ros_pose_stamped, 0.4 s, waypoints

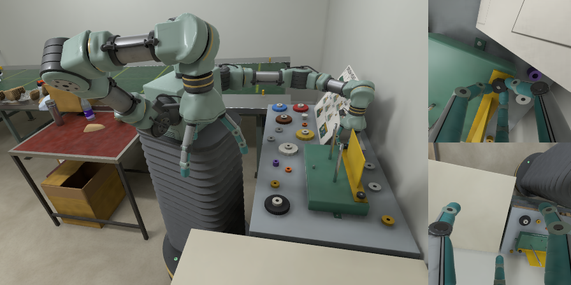R 381 -358 404, 0 0 -100, 0 100 0, 142, tips 0 -82 147, 71 41 147, -71 41 147. L 602 310 71, -6 -9 -99, 33 94 -10, 19, tips 0 19 145, 7 -18 144, -15 0 143. Base. Camera 687 -737 736, -50 67 -54, 83 55 -10
right_pose: {position: {x: 0.3813, y: -0.3577, z: 0.4039}, orientation: {x: -0.001, y: -1.000, z: -0.001, w: 0.000}}
right_gripper: {position: 0.1421}
right_thumb: {thumb_x: 0.0000, thumb_y: -0.0818, thumb_z: 0.1467}
right_index: {index_x: 0.0707, index_y: 0.0408, index_z: 0.1467}
right_middle: {middle_x: -0.0707, middle_y: 0.0408, middle_z: 0.1467}
left_pose: {position: {x: 0.6016, y: 0.3098, z: 0.0711}, orientation: {x: -0.166, y: -0.985, z: 0.048, w: 0.020}}
left_gripper: {position: 0.0193}
left_thumb: {thumb_x: 0.0000, thumb_y: 0.0188, thumb_z: 0.1450}
left_index: {index_x: 0.0073, index_y: -0.0177, index_z: 0.1440}
left_middle: {middle_x: -0.0151, middle_y: 0.0005, middle_z: 0.1433}
base: {forward: 0.0000, left: 0.0000, turn_left: 0.000}

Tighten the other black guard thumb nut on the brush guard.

right_pose: {position: {x: 0.3809, y: -0.3576, z: 0.4041}, orientation: {x: -0.001, y: -1.000, z: 0.000, w: 0.000}}
left_pose: {position: {x: 0.5997, y: 0.3117, z: 0.0859}, orientation: {x: -0.149, y: -0.988, z: 0.049, w: 0.015}}
left_gripper: {position: 0.0201}
left_thumb: {thumb_x: 0.0000, thumb_y: 0.0200, thumb_z: 0.1451}
left_index: {index_x: 0.0082, index_y: -0.0189, index_z: 0.1440}
left_middle: {middle_x: -0.0163, middle_y: -0.0004, middle_z: 0.1434}
base: {forward: -0.0002, left: 0.0000, turn_left: 0.000}
